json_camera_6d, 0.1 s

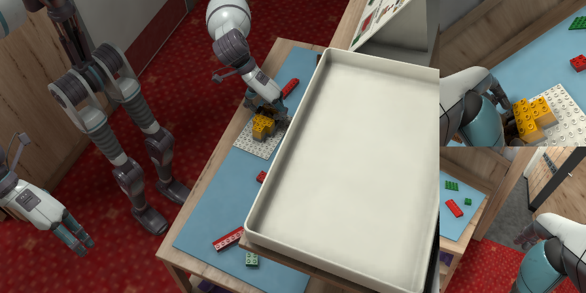R -360 193 968, 13 58 80, 78 44 -44, 119, tips 21 -14 152, 30 130 154, 6 130 155. L 148 -105 1324, 11 58 80, -88 -33 35, 37, tips 23 -18 138, 23 -95 140, 8 -55 93. Base. Camera 1096, -12 -58 -80
{"right": {"position": [-0.360, 0.193, 0.968], "rotation": [0.608, -0.685, 0.402, 0.783, 0.437, -0.442], "gripper": 0.119, "thumb": [0.021, -0.014, 0.152], "index": [0.030, 0.130, 0.154], "middle": [0.006, 0.130, 0.155]}, "left": {"position": [0.148, -0.105, 1.324], "rotation": [-0.468, 0.744, -0.478, -0.877, -0.325, 0.353], "gripper": 0.037, "thumb": [0.023, -0.018, 0.138], "index": [0.023, -0.095, 0.140], "middle": [0.008, -0.055, 0.093]}, "base": [0.000, 0.000, 0.000]}

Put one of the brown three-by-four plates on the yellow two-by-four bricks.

{"right": {"position": [-0.360, 0.193, 0.968], "rotation": [0.608, -0.685, 0.402, 0.784, 0.437, -0.442], "gripper": 0.119, "thumb": [0.021, -0.013, 0.152], "index": [0.030, 0.130, 0.154], "middle": [0.006, 0.130, 0.155]}, "left": {"position": [0.148, -0.103, 1.326], "rotation": [-0.467, 0.744, -0.477, -0.877, -0.325, 0.353], "gripper": 0.056, "thumb": [0.021, -0.003, 0.153], "index": [0.022, -0.103, 0.154], "middle": [0.008, -0.055, 0.093]}, "base": [0.000, 0.000, 0.000]}
